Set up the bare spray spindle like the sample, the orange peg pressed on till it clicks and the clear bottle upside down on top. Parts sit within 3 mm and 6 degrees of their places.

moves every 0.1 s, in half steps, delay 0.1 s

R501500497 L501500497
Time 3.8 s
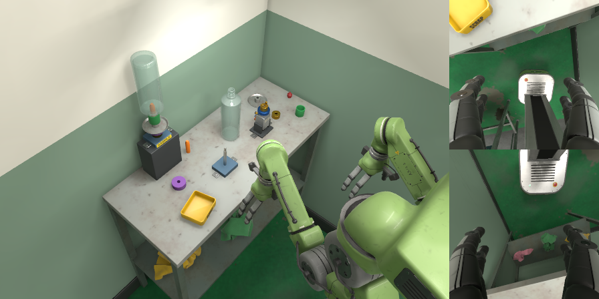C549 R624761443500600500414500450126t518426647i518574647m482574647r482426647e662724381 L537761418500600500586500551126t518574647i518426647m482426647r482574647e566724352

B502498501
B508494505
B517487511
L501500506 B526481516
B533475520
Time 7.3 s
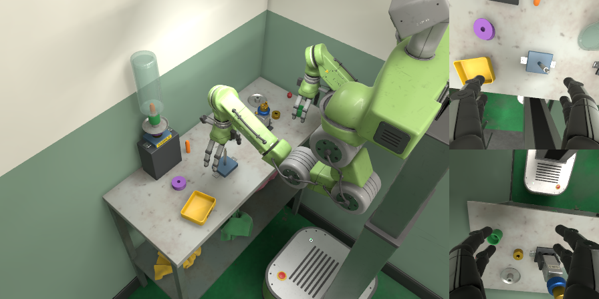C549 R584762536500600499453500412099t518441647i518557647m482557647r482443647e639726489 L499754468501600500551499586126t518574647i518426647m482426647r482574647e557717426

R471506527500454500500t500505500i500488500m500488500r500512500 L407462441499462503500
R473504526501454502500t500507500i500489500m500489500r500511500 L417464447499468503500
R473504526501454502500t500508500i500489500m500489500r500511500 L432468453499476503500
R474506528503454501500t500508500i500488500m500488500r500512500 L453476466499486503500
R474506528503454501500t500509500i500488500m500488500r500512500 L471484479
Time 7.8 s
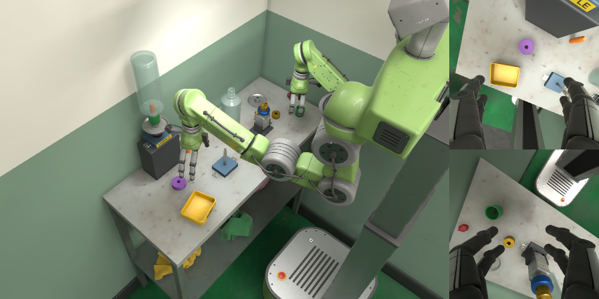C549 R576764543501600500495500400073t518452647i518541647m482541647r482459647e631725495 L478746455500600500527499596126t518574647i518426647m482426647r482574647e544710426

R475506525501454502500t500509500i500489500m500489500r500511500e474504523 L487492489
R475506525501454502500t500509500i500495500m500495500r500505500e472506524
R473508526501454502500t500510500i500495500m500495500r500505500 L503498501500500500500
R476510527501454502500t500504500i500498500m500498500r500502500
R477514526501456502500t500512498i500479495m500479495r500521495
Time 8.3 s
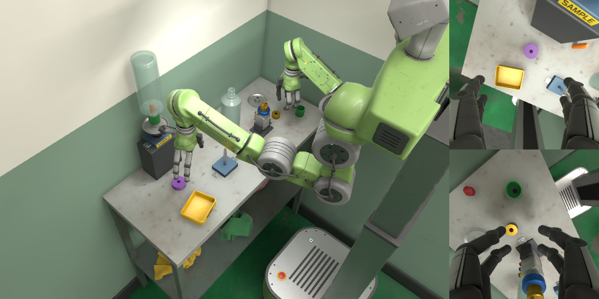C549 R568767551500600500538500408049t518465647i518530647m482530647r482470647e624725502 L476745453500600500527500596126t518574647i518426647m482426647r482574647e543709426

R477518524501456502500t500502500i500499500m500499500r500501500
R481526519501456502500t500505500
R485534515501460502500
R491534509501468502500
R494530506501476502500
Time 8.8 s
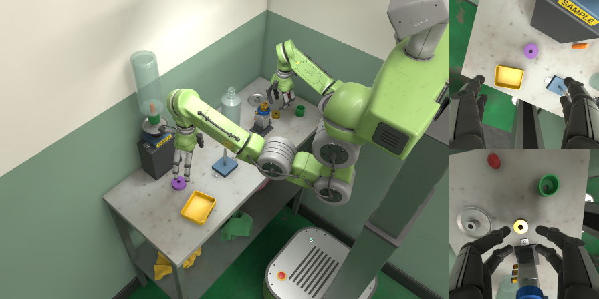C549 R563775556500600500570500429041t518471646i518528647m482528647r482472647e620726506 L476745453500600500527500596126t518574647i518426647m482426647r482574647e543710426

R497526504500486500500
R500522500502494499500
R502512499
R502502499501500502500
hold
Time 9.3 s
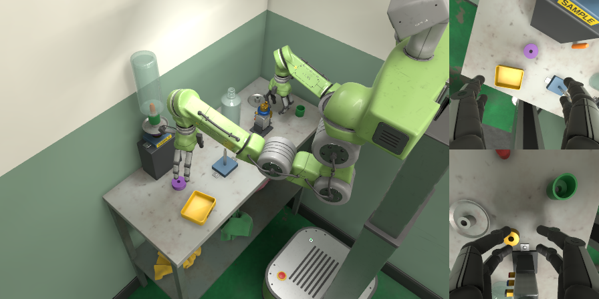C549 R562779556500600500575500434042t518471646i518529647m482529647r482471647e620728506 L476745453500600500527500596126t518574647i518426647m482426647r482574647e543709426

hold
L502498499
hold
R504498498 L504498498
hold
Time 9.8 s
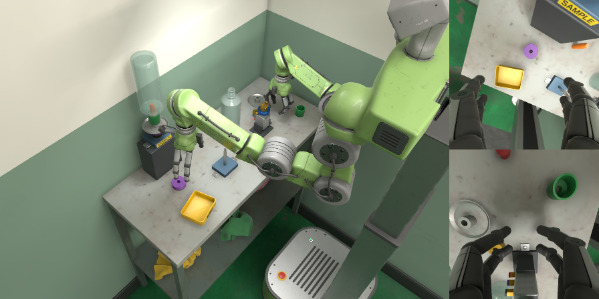C549 R562779556500600500575500434042t518471646i518529647m482529647r482471647e620728506 L476745453500600500527500596126t518574647i518426647m482426647r482574647e543709426

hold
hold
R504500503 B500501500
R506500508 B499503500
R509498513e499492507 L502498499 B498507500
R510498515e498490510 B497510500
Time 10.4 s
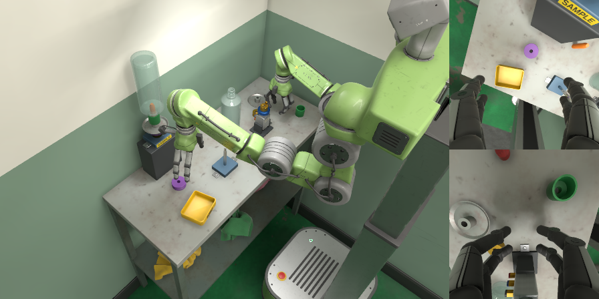C549 R563779557500600500575500433042t518471646i518529647m482529647r482471647e620728505 L476745453500600500527500596126t518574647i518426647m482426647r482574647e542709425

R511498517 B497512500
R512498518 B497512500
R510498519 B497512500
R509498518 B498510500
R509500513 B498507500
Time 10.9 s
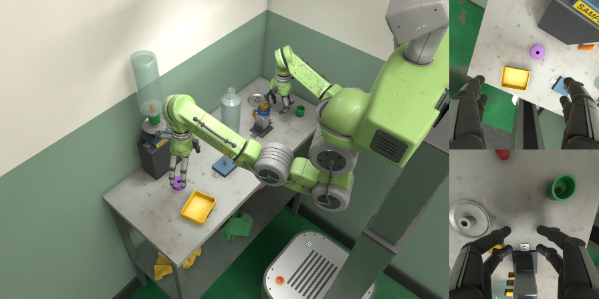C549 R563779556500600500575500434042t518471646i518529647m482529647r482471647e616727502 L472745446500600500527500596126t518574647i518426647m482426647r482574647e539709419

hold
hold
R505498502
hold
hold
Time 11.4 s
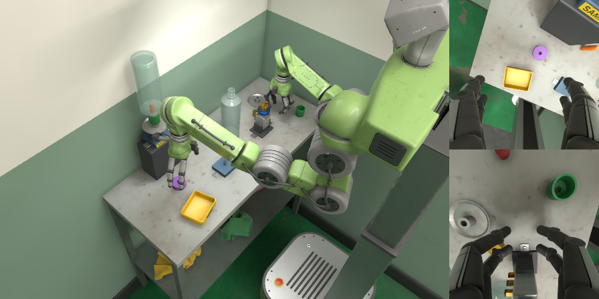C549 R563779557500600500575500434042t518471646i518529647m482529647r482471647e616727501 L472745446500600500527500596126t518574647i518426647m482426647r482574647e539709419

hold
R484488500500492500500
R467478502500482500500
R452470503500460500500
R442468506500440500500
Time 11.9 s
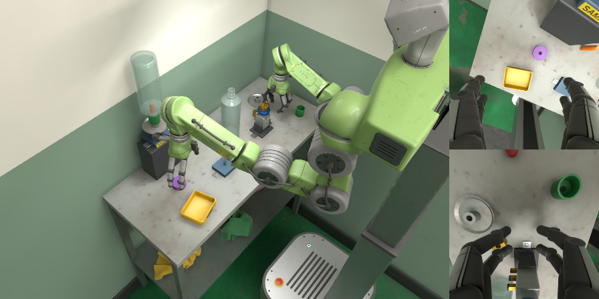C549 R558776557500600500581500442042t518471646i518529647m482529647r482471647e612723504 L472745445500600500527500596126t518574647i518426647m482426647r482574647e539709419

R438468506500432500500
R439476505501434502500
R451504501501438502500
R467530502500446500500
R484540500498464501500
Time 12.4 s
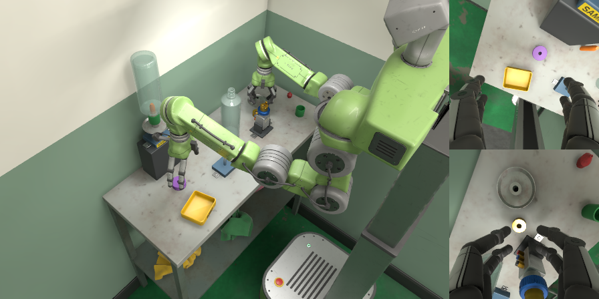C549 R542773559501600500600499498042t518471646i518529647m482529647r482471647e601717510 L472745446500600500527500596126t518574647i518426647m482426647r482574647e539709418

R497534499499482503500
R503520501
R503504501501498502500
hold
hold
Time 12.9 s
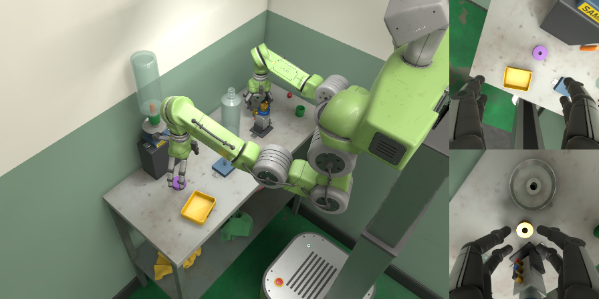C549 R541779559500600500599500512042t518471646i518529647m482529647r482471647e601719510 L472745446500600500527500596126t518574647i518426647m482426647r482574647e539709418

R504518498t500502500i500497500m500497500r500503500
R504534500t500505500i500495500m500495500r500505500
R504542500i500495500m500495500r500505500
R503540501t500505500i500495500m500495500r500505500
R503530501t500505500i500495500m500495500r500505500
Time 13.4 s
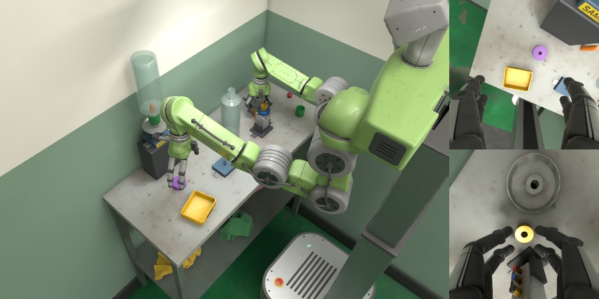C549 R541787559500600500599500511033t518476646i518525647m482525647r482475647e601722510 L472745446500600500527500596126t518574647i518426647m482426647r482574647e539709418

R502520499t500505500i500495500m500495500r500505500
Rt500505500i500495500m500495500r500505500
R502502499t500505500i500494500m500494500r500506500
Rt500505500i500494500m500494500r500506500
Rt500499500i500499500m500499500r500506500
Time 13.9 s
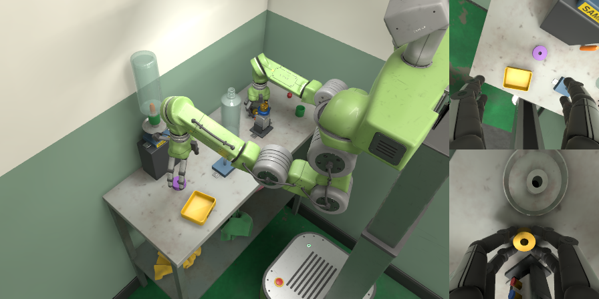C549 R541790559500600500599500511021t518482647i518519647m482518647r482482647e601724510 L472745446500600500527500596126t518574647i518426647m482426647r482574647e539709418

Rt500505498i500492497m500492497r500508497
Rt500514494i500480491m500480491r500519491
Rt500521491i500471486m500471486r500527486
Ri500472486m500475488r500524488
Ri500471486m500476488r500524488
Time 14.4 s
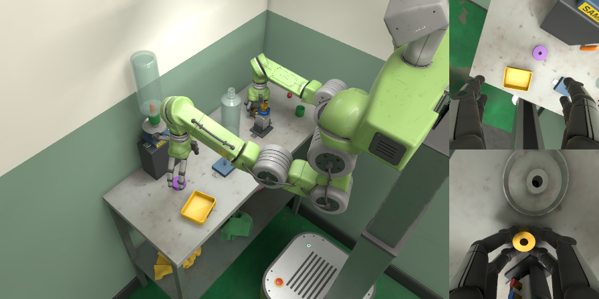C549 R541791559500600500599500511015t520485646i518516646m482512645r482489645e601724510 L472745446500600500527500596126t518574647i518426647m482426647r482574647e539709418

Rt498519491m500476487r500524487
R502494499t498520491i500470485m500475487r500526487
R502476499m500475486r500526486
R501452497i500469484m500474486
R497418495t498520490m500473485r500527485
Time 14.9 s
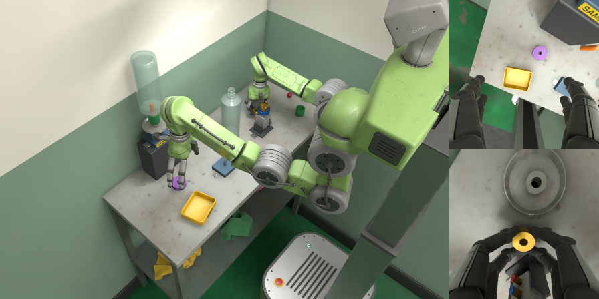C549 R541786559500600500599500511012t521488645i518515646m482511645r482489645e601722510 L472745446500600500527500596126t518574647i518426647m482426647r482574647e539709418

R490390490i500468483
R483376484
R476376477
R468378470
R464382463
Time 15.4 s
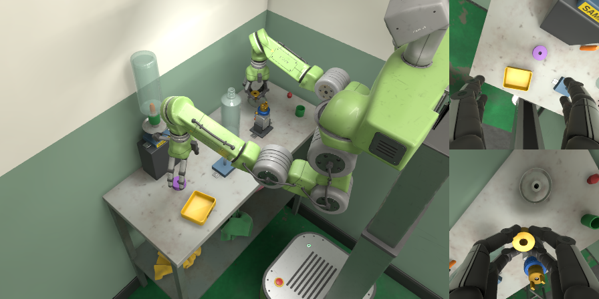C549 R535755554500600500599500511011t521488645i518515646m482510645r482488645e597707509 L472745446500600500527500596126t518574647i518426647m482426647r482574647e539709418

R460386455
R458392447
R453398437e460440485
R450408427e457446480 Le496502502
R448426416
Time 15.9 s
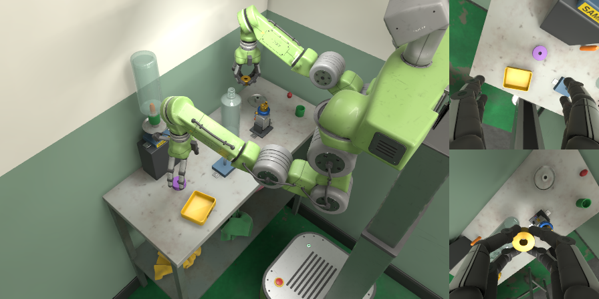C549 R523727539500600500599500511011t521488645i518515646m482510645r482488645e588690505 L472745446500600500527500596126t518574647i518426647m482426647r482574647e539709418

R451444404
R452468394
R457492389
R466524389
R475548393
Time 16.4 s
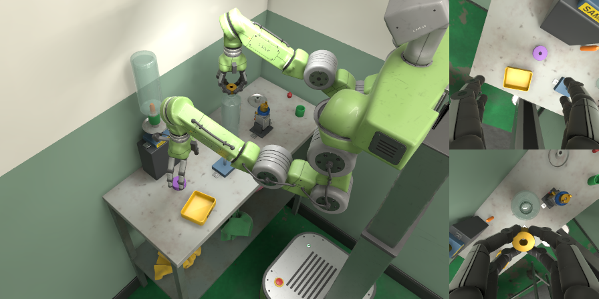C549 R509722510500600500599500511011t521488645i518515646m482510645r482488645e580686493 L472745445500600500527500596126t518574647i518426647m482426647r482574647e539709418

R484570402e494560455
R490584414
R497596427e507568467
R501600438
R503594455
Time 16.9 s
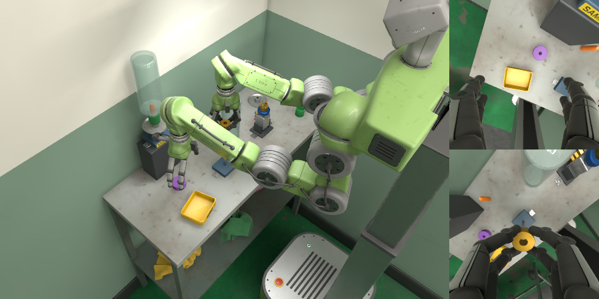C549 R506746488501600500599499511011t521488645i518515646m482510645r482488645e580704483 L472745445500600500527500596126t518574647i518426647m482426647r482574647e539710419

R504578473
R503554489
R505532497
R504512500
hold
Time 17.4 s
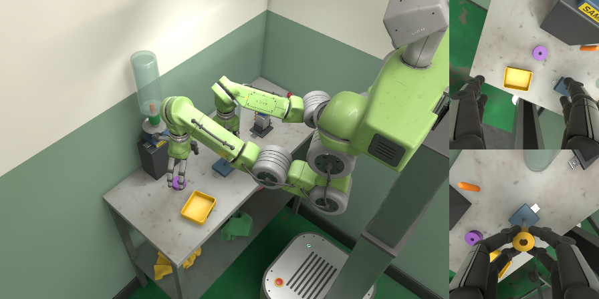C549 R506760484500600500599500511011t521488645i518515646m482510645r482488645e582714481 L472745446500600500527500596126t518574647i518426647m482426647r482574647e539710419

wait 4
R504496503
hold
hold
hold
R504510500
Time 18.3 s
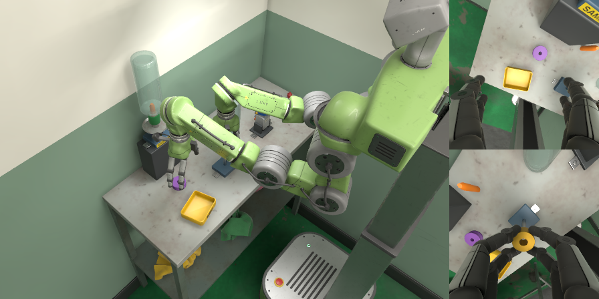C549 R506759484500600500599500511011t521488645i518515646m482510645r482488645e582713481 L472745445500600500527500596126t518574647i518426647m482426647r482574647e539710419

R504522500
R504524500
R503516501
R503510501
R504508500
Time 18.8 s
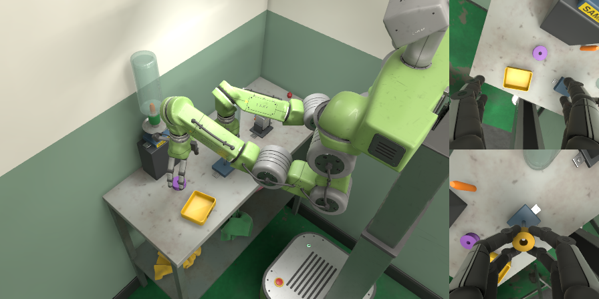C549 R506765484500600500599500511011t521488645i518515646m482510645r482488645e582717481 L472745445500600500527500596126t518574647i518426647m482426647r482574647e539710419

R504508500
R503510501
R503520501
R503534501
R503550501
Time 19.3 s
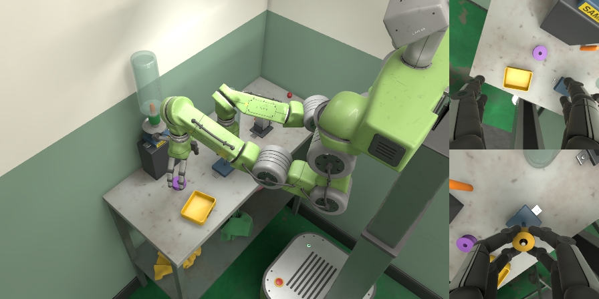C549 R506769484500600500599500511011t521488645i518515646m482510645r482488645e583720481 L472745445500600500527500596126t518574647i518426647m482426647r482574647e539710419

R504560500
R504558500
R504548498
R502532499
R503514501
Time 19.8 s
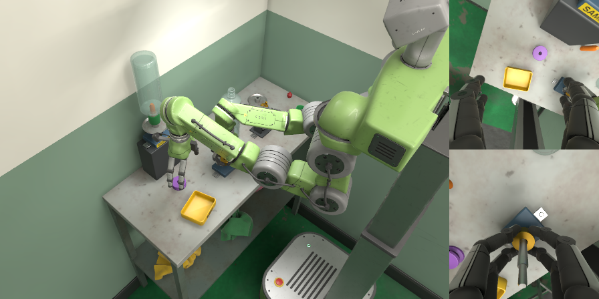C549 R506784484500600500599500511011t521488645i518515646m482510645r482488645e583726481 L472745446500600500527500596126t518574647i518426647m482426647r482574647e539710419

R504504500
R504500500
hold
hold
Rt498516492i500472486m500478487r500524487 L500514513500490500500t500494500i500506500m500506500r500494500
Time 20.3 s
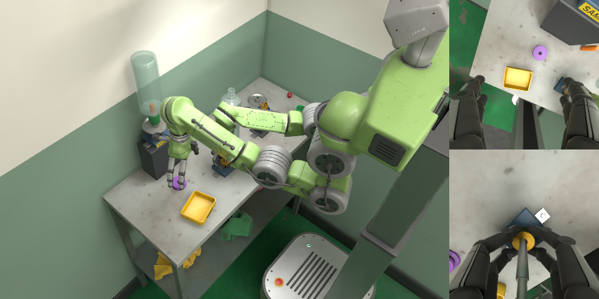C549 R506786484500600500599500511011t521488645i518515646m482510645r482488645e584726481 L472745445500600500527500596126t518574647i518426647m482426647r482574647e539710419

Rt498505497i500486494m500492495r500510495e498498501 L499528528500476500500t500489500i500511500m500511500r500489500e489522513
R503498501500498500500t499492501i500504500m500509501r500493501 L502534533500456500500t500488500i500512500m500512500r500488500
Rt498487502i500510501m500515502r500487502e498496501 L507534535501438502500t500491500i500511500m500511500r500489500e496528514
Rt498487502i500511501m500517503r500485502e498494501 L511532533501430502500t500493500i500511500m500511500r500489500e501522511
R503496501t498489501i500510501m500514502r500487502e498494501 L512530530500428500500t500495500i500511500m500511500r500489500e501518511
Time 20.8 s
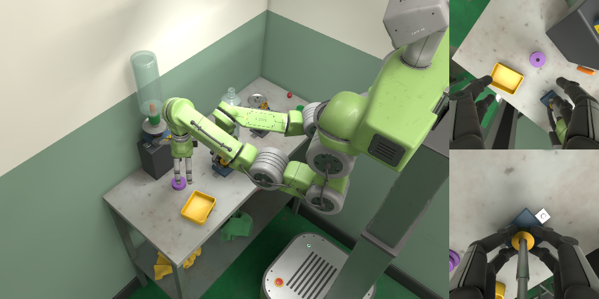C549 R506786484500600500599500512029t520477647i518522647m482521646r482478647e584725481 L472754454500600500483500599101t518559647i518442647m482442647r482558647e538716422

R504480500500502500500t498497500i500504500m500505500r500494500 L511530528500426500500t500495500i500511500m500511500r500489500e501516511
R502458499i500501500m500500499r500500499 L509532529501426502500t500494500i500511500m500511500r500489500e503514510
R502428499t500502500i500499500m500498500e493476499 L507532526501428502500t500493500i500511500m500511500r500489500e505508504
R504404500t500502500r500502500 L504532525500428500500t500492500i500504500m500504500r500496500
R509398504i500499500 L500534521500426500500t500491500i500505500m500505500r500495500
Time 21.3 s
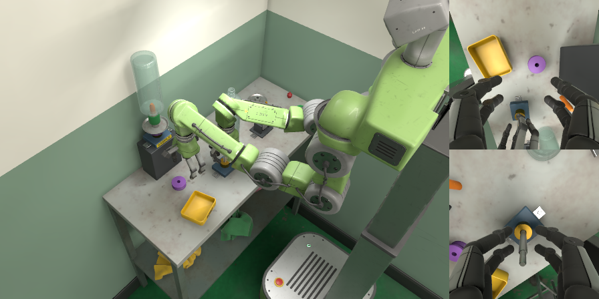C549 R506771484500600500599500511036t518474647i518526647m482526647r482474646e583720481 L474763461501600500424501565076t518550647i518457647m482457647r482543647e538720425

R520408512 L493534517501426502500t500491500i500504500m500504500r500496500
R547436529 L486536512501426502500t500499499i500507499m500507499r500493499
R575466546 L480534509501428502500t500482498i500531493m500531493r500469493
R594492561 L474532503501428502500t500497500i500501500m500501500r500499500
R603510565 L471532497500430500500t500498500i500494501m500494501r500506501
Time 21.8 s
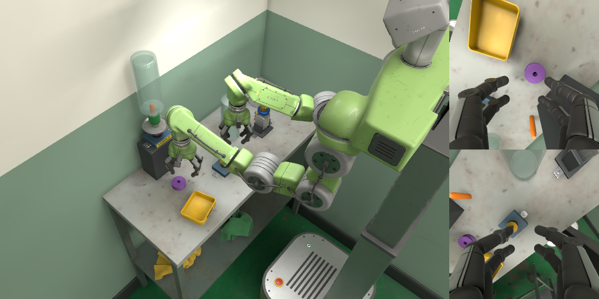C549 R520757493499600500599501511034t518475647i518525647m482525647r482475647e595716484 L468773464500600500400500502041t518534646i518476644m482476644r482524644e534728427

R606520566 L469532494500448500500
R602522563 L473530492501470502500
R593520559 L486518494501486502500
R583516553e558518503 L496504497
R565506540
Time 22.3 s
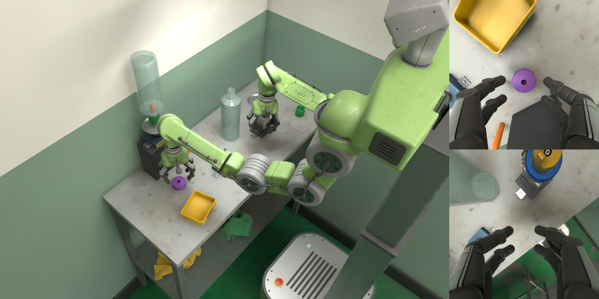C549 R545762510499600500599501511034t518475647i518525647m482525647r482475647e616722486 L462779463501600500403501475062t518539646i518461647m482461647r482539647e529731428

R545500526
R523496513
hold
R503500501
hold
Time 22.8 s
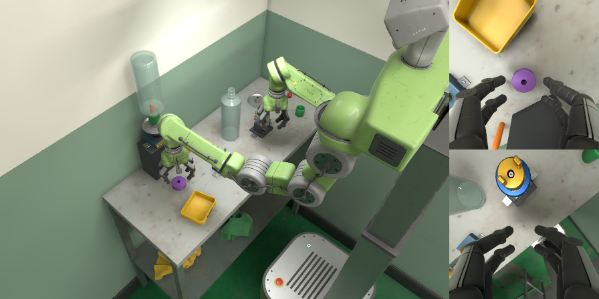C549 R551762513500600500599500511034t518475647i518525647m482525647r482475647e620722486 L462779463500600500403500475062t518539646i518461647m482461647r482539647e530731428

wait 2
R504500498
L504498500
hold
R502500499
hold
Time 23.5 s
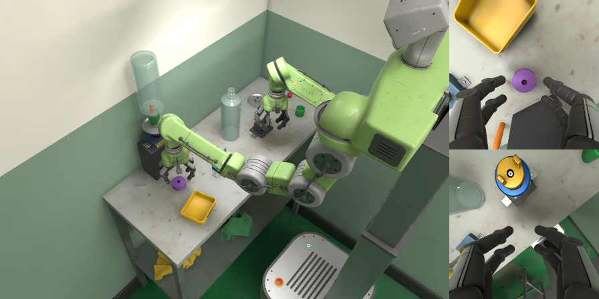C549 R551762513500600500599500511034t518475647i518525647m482525647r482475647e620722486 L463779463500600500403500475062t518539646i518461647m482461647r482539647e530731428

hold
L502514499t500495500i500505500m500505500r500495500
L502532499
L502542499t500495500i500505500m500505500r500495500
L502540499t500495500i500505500m500505500r500495500
L502530499t500495500i500505500m500505500r500495500
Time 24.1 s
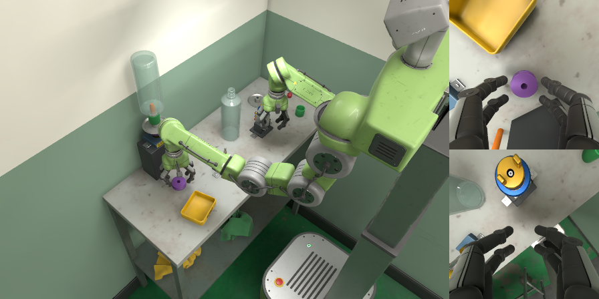C549 R551762513500600500599500511034t518475647i518525647m482525647r482475647e620722486 L463787463501600500403501475053t518534646i518466647m482466647r482535647e530734427

L503518501t500495500i500505500m500505500r500495500
L503508501t500495500i500505500m500505500r500495500
Lt500495500i500505500m500505500r500495500
Lt500495500i500505500m500505500r500495500
Lt500501500i500501500m500501500r500494500
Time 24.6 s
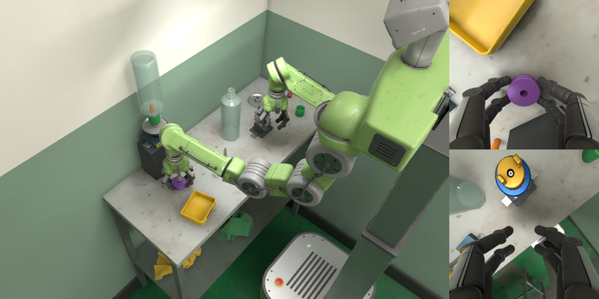C549 R551762513500600500599500511034t518475647i518525647m482525647r482475647e620722486 L463791463500600500403500475040t518527647i518472647m482471647r482528647e531735427

Lt500495499i500508498m500508498r500493498
Lt500486495i500520493m500521493r500481493
Lt500478492i500530488m500531488r500472488
Lt500484495i500524492m500524492r500477492
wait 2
L504480498
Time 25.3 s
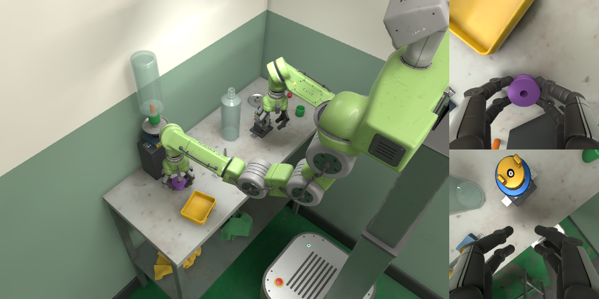C549 R551762513500600500599500511034t518475647i518525647m482525647r482475647e620722486 L463791463500600500403500475035t519525646i518474646m482474646r482525646e531735427

L507458501
Re495512503 L521430509
L542412519e515482508
L562410531t499483494i500526491m500526491r500475491e523484513
L578418540t499480493i500529489m500529489r500472489
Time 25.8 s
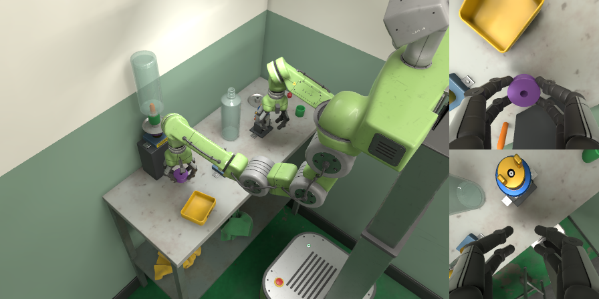C549 R551762513500600500599500511034t518475647i518525647m482525647r482475647e620723486 L468775466500600500403500475035t519525646i518474646m482474646r482525646e534732428

L587426544t499478492i500532487m500532487r500469487
L595436547
L598444547
L598454547
L592476544
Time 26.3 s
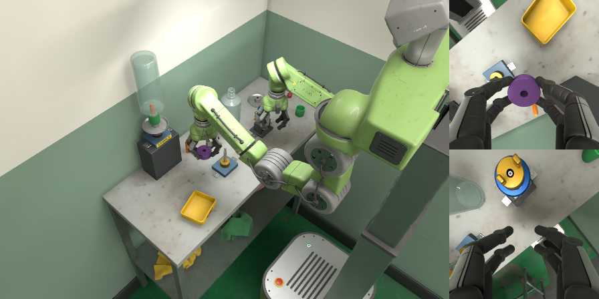C549 R551762513500600500599500511034t518475647i518525647m482525647r482475647e620723486 L492757478499600500403499475034t519525646i518475646m482475646r482525646e547722429

L576498536
L549514524
L524522510
L508518502
hold
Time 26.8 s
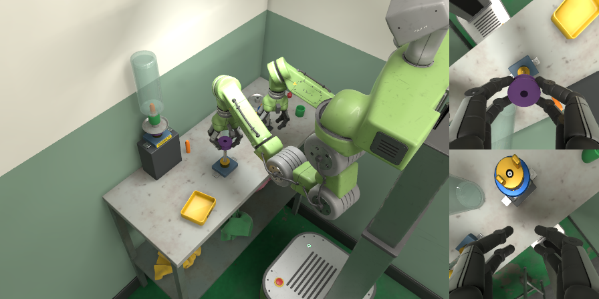C549 R551762513500600500599500511034t518475647i518525647m482525647r482475647e619723486 L506759485500600500403500475034t519525646i518475646m482475646r482525646e552724430

hold
hold
hold
L503512496
L503524496e504514495
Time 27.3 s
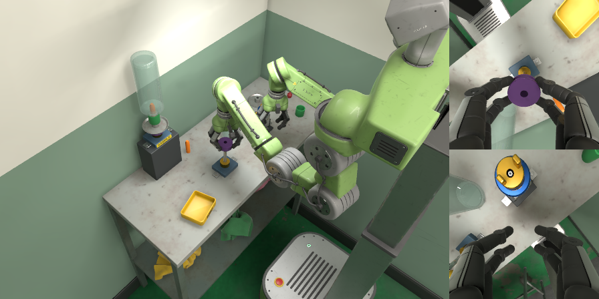C549 R551762513500600500599500511034t518475647i518525647m482525647r482475647e620723486 L506760485500600500403500475034t519525646i518475646m482475646r482525646e552725429

L503524496e504512495
L504518498e503508496
L502512499e503504496
L502508499e502502499
L502508499e502502499
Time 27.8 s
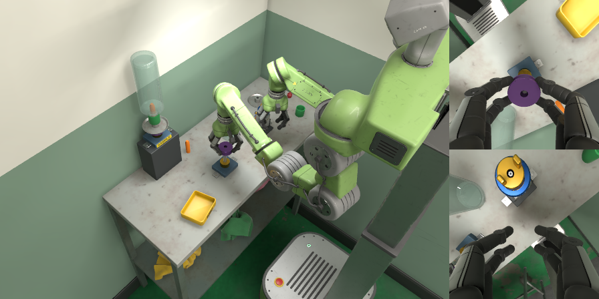C549 R551762513500600500599500511034t518475647i518525647m482525647r482475647e620723486 L506765484500600500403500475034t519525646i518475646m482475646r482525646e553727428

L502510499e502502499
L502522499e504506495
L504538498
L504550498
L502556499
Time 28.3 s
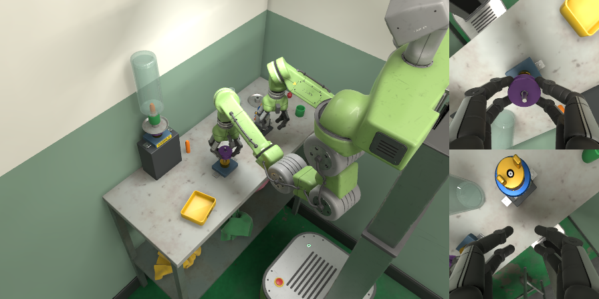C549 R551762513500600500599500511034t518475647i518525647m482525647r482475647e620723486 L506774484500600500403500475034t519525646i518475646m482475646r482525646e554731427

L502544499
L504526498
L504510498i501531488m501531487r501469487
hold
Li501531488m501531487r501469487
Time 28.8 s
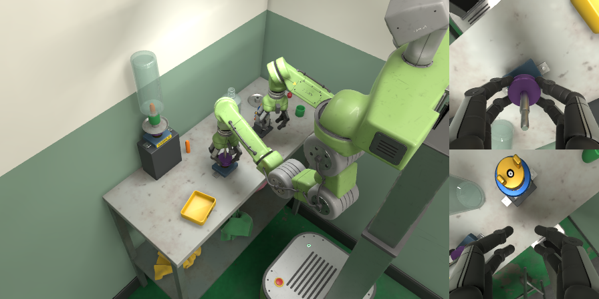C549 R551762513500600500599500511034t518475647i518525647m482525647r482475647e620723486 L506781485500600500403500475034t519525646i518475646m482475646r482525646e554734427

Li501531487m501531487r501469486
R501496502t500498500i500502500m500502500r500498500 Lt499483494i501524491m501524491r501476491
R496482514t500494500i500506500m500506500r500494500 Lt500494498i500508498m500509498r500491498
R486466528 L502500499500498500500t500501500i500499500m500499500r500501500
R476444545 Lt500501500i500499500m500499500r500501500
R468424558e445448536 Lt500501500i500498500m500498500r500501500
R464420569 Lt500502500i500498500m500498500r500501500
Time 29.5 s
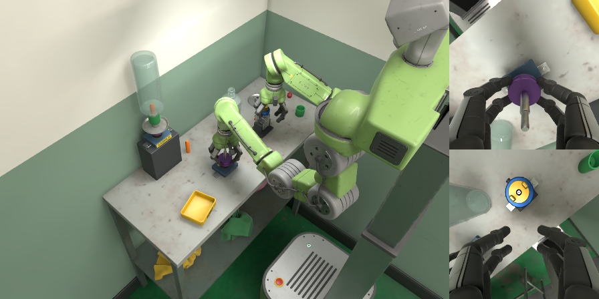C549 R547753521500600499599500511046t518469647i518531647m482531647r482469647e611714492 L506781485500600500403500474039t519527646i518473646m482473646r482528646e554734427

R465424578 L502496499t500505500i500494500m500494500r500505500
R471436586 L502478499t499507500i500493500m500493500r500507500
R476450595 L502456499500502500500r500507500
R485480603 L504428498t499503500i500497500m500498500r500503500
R496510607e473488560 L501410493e493474508
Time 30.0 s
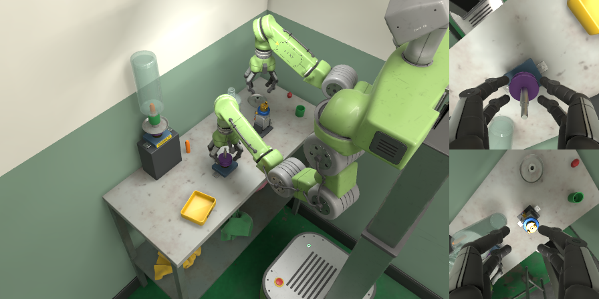C549 R538736544501600499599500511046t518469647i518531647m482531647r482469647e598700507 L506774484500600500403500475052t519534646i518466646m482466646r482534646e554730427

R505544599 L493416470
R511568589 L483434443
R518584572e501548536 L472458410
R519594558e507550526 L465478387
R520602546 L463490377
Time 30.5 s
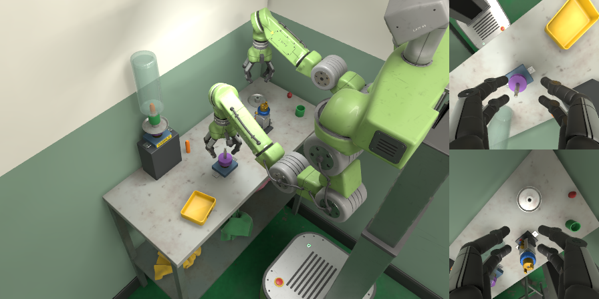C549 R541752569501600499599499511046t518469647i518531647m482531647r482469647e596706519 L502757470500600501403500475053t518535646i518466646m482466646r482534646e555722419

R519604535 L463500375
R514592522 L461504376
R509574513e504530500 L460506379e504506473
R505550504 L462508378
R502530499e502528499 L462510378e496500488
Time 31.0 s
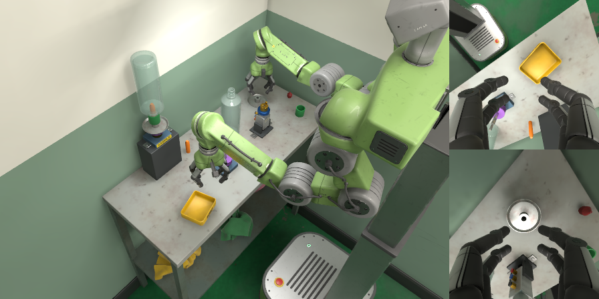C549 R544775577501600499599499511046t518469647i518531647m482531647r482469647e597716521 L491757438500600501403501475053t518535646i518466646m482466646r482534646e558722410

R501512497 L463512377
L463512375
R502498499 L461510376
L462510378
L463510379
